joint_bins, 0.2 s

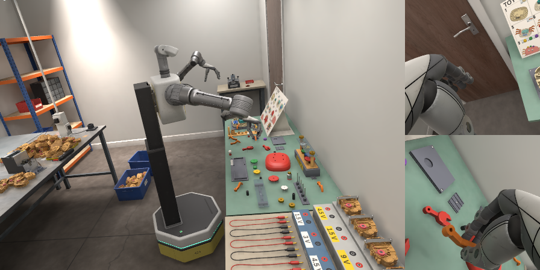R joints 61 64 -94 135 28 -101 102, 512 -302 110, -10 -37 -92, 96 -29 1, 6, tips 16 37 134, 26 60 136, 6 59 135, -11 46 60. L joints 15 74 18 133 73 -97 40, 499 453 377, 0 0 -100, -100 0 0, 104, tips 9 10 133, 25 -112 135, 7 -113 135, -11 -113 131. Torso joints 764. Base. Camera -144 -1706 807, 20 90 -38, 95 -27 -15

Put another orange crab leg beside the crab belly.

139 96 132 113 146 112 135 0 128 128 128 128 128 128 128 128 128 128 128 128 128 128 128 128 128 128 128 255 128 128 128 128 128 128 128 128 128 128 128 128 128 128 128 128
